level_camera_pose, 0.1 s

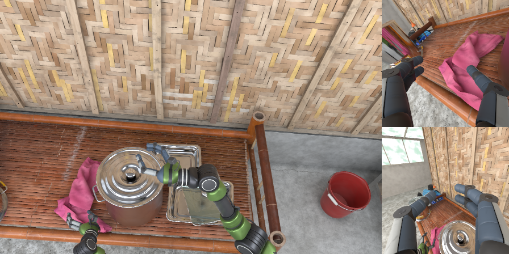R -84 1010 630, -78 -4 62, 62 0 78, 35, tips 0 -27 146, 12 26 147, -12 26 146. L -420 1601 633, -61 33 72, 77 47 43, 84, tips 0 51 146, 12 -50 146, -12 -50 147. Camera 1783, 6 80 60, 100 -7 0
R479752408422496562562500578035t500500500i500500500m500500500 L395900408439533572577547543084t500500500i500500500m500500500

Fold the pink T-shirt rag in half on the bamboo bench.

Ri500501500 L390897412437534570577535553084
